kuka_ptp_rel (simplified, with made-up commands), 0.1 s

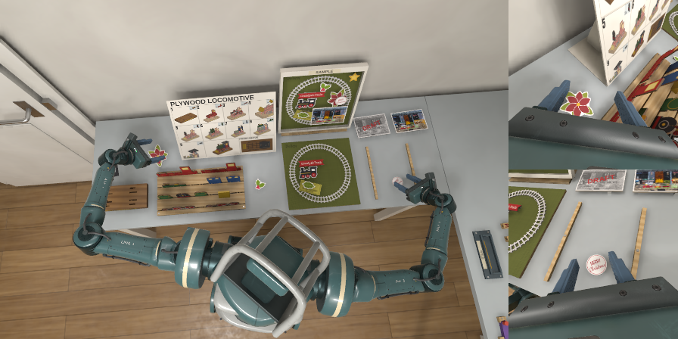R joints 30 71 -37 63 -59 58 -74, 509 -515 53, 53 47 -71, 66 -75 1, 55. L joints 82 95 -99 85 -44 51 -72, 436 514 123, 54 -45 -71, -65 -76 0, 83. Torso joints 382. Base. Camera 40 20 1398, 29 6 -96, 18 -98 -1

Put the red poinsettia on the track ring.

R: PTP_REL {A1 -0.02, A2 -0.01, A3 0.01, A4 -0.04, A5 0.03, A6 0.01, A7 -0.05}
L: PTP_REL {A1 -1.48, A2 -1.23, A3 -1.35, A4 -1.98, A5 2.77, A6 -1.60, A7 -2.79}
